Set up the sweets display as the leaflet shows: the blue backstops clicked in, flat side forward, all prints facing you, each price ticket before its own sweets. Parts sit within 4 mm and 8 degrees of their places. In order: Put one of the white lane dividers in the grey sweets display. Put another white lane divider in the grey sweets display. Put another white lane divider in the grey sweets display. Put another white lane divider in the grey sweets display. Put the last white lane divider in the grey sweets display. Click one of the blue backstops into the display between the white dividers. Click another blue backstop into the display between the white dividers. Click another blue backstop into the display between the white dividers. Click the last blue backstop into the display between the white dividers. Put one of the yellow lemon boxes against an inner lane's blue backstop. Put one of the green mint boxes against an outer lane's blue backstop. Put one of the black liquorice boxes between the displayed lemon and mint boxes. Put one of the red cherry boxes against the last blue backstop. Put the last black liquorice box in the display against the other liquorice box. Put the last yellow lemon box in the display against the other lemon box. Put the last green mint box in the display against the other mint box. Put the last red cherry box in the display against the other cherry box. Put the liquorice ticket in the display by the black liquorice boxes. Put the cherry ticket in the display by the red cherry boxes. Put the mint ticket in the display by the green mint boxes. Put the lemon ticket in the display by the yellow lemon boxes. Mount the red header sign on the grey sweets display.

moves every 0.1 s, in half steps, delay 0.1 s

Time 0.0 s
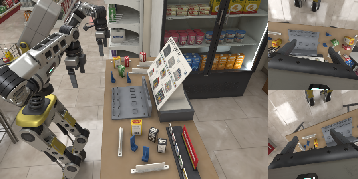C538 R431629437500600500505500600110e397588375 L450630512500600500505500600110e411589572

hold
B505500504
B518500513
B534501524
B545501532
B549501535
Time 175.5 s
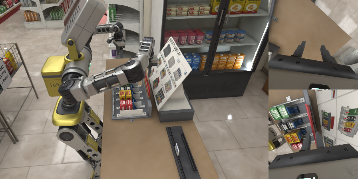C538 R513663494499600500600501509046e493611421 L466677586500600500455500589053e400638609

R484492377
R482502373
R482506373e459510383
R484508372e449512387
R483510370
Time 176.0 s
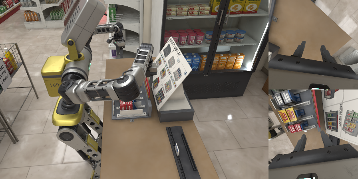C538 R508662460500600501600500509050e483613388 L466677586500600500455500589053e400638609

R483510370497500500500
R481510372
R482508376
R486506392
R488506412
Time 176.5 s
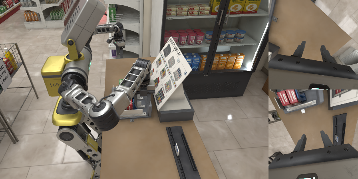C538 R503664423500600500600500509050e463622364 L466677586500600500455500589053e399638609

R493506439
R496504463500500500500
hold
R499500496
R500500500
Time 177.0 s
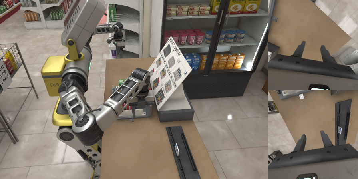C538 R502665414500600501600500509050e456625360 L466677586500600500455500589053e399638609

hold
hold
hold
hold
hold
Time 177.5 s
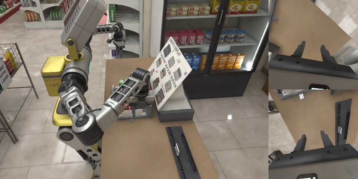C538 R502665414500600500600500509050e456625360 L466677586500600500455500589053e399638609

hold
hold
hold
hold
hold
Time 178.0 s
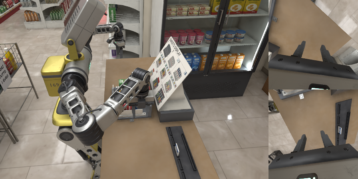C538 R502665414500600500600500509050e456625360 L466677586500600500455500589053e399638609

done
